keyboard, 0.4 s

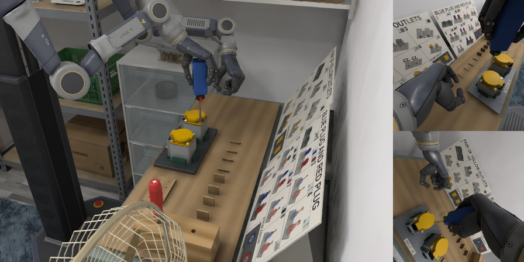R 3 496 1023, 4 98 -20, 99 -2 12, 37, tips 22 21 124, 20 72 125, 3 73 125, -13 72 121, -28 67 109. L 78 600 1130, -39 87 -31, -62 0 79, 6, tips 18 -32 107, 18 -62 108, 6 -44 74, -10 -40 66, -22 -39 59. Base. Camera 743, -1 55 83, 100 1 0

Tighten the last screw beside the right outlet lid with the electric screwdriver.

R> a2 r3 s1 q12 x16 thumb -5 -1 1 index 0 -1 0 middle 0 -1 -1 ring 0 -1 0 L> x1
